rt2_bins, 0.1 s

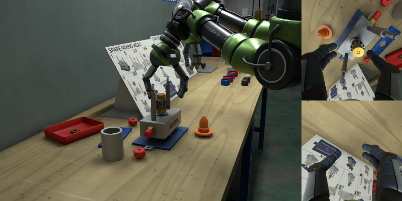R 615 -184 173, 0 0 -100, -86 52 0, 51, tips 0 -35 146, 12 33 147, -12 33 147. L 475 160 141, 0 -1 -100, 65 76 0, 74, tips 0 46 146, 12 -44 146, -12 -45 146. Base. Camera -89 862 365, 64 -72 -26, -75 -66 -3

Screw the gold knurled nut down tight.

0 128 128 128 128 128 128 151 128 128 128 128 128 128 128 128 128 129 131 128 127 127 137 124 128 127 128 128 129 128 128 129 128 128 128 128
